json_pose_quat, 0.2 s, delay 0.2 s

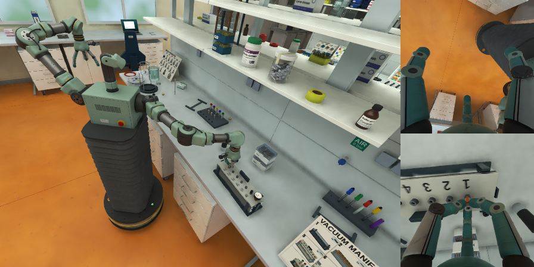R -148 -771 1031, 7 -5 -100, 100 1 7, 7, tips 0 -10 145, 11 6 146, -9 6 145. L 319 319 1367, 0 0 -100, 0 -100 0, 142, tips 0 82 147, 71 -41 147, -71 -41 147. Base. Camera -927 -545 1903, 77 -1 -64, 8 -99 11
{"right": {"position": [-0.148, -0.771, 1.031], "rotation": [0.044, 0.702, 0.711, 0.006], "gripper": 0.007, "thumb": [0.000, -0.010, 0.145], "index": [0.011, 0.006, 0.146], "middle": [-0.009, 0.006, 0.145]}, "left": {"position": [0.319, 0.319, 1.367], "rotation": [0.000, 1.000, 0.001, 0.000], "gripper": 0.142, "thumb": [0.000, 0.082, 0.147], "index": [0.071, -0.041, 0.147], "middle": [-0.071, -0.041, 0.147]}, "base": [0.000, 0.000, 0.000]}

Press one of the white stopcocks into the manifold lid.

{"right": {"position": [-0.148, -0.769, 1.016], "gripper": 0.014, "thumb": [0.002, 0.010, 0.133], "index": [-0.019, -0.010, 0.120], "middle": [0.014, -0.007, 0.127]}, "left": {"position": [0.319, 0.321, 1.366]}}
